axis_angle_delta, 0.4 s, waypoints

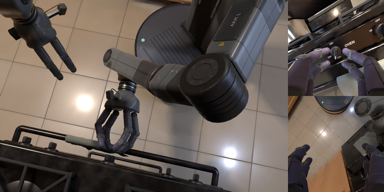R 621 11 947, 0 0 -100, 0 100 0, 151, tips 22 -87 176, 22 87 176, -22 87 176, -22 -87 176. L 621 337 830, 71 70 0, 62 -63 -47, 35, tips 22 28 176, 22 -27 176, -22 -27 176, -22 28 176. Camera 575 451 1666, -14 -22 -96, -84 54 0

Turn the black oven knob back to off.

right position: 0.0 0.0 0.0
left position: 1.6 1.8 0.0; rotation: 0.63 0.72 0.30 1.5; gripper: 2.0; thumb: 0.0 -0.8 0.0; index: 0.0 0.9 0.0; middle: 0.0 0.9 0.0; ring: 0.0 -0.8 0.0
